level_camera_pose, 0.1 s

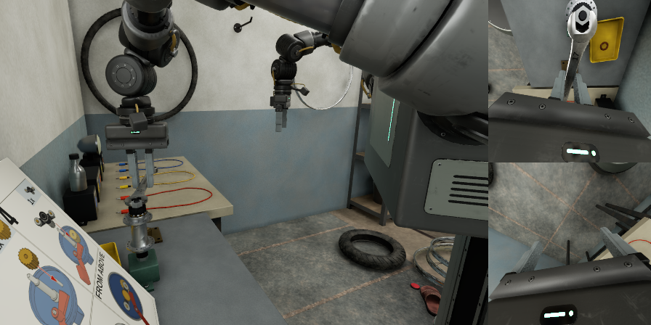R 145 138 1044, 0 100 0, -29 0 -96, 110. L -209 186 534, 0 100 0, -99 0 -17, 17. Camera 1146, 0 26 97, 100 -1 0
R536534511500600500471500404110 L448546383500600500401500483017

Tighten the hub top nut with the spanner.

L449546382501600500402501482000
